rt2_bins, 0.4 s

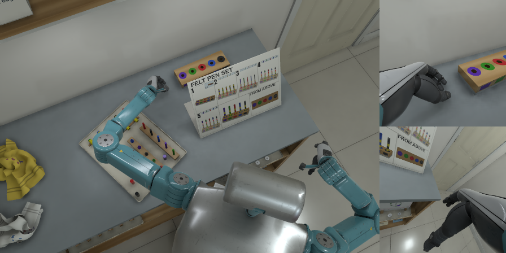R 463 -193 137, 0 1 -100, 100 0 0, 96, tips 15 -12 123, 21 106 124, 4 106 125. L 571 523 33, 38 -41 -83, -66 -75 7, 16, tips 15 -37 125, 21 -73 125, 4 -63 125. Base. Camera -74 121 1384, 35 15 -93, 40 -92 0

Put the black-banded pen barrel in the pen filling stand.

0 128 128 128 128 128 128 0 128 128 128 128 128 128 128 128 128 128 128 128 128 128 128 247 128 124 128 128 133 128 128 133 128 128 128 128
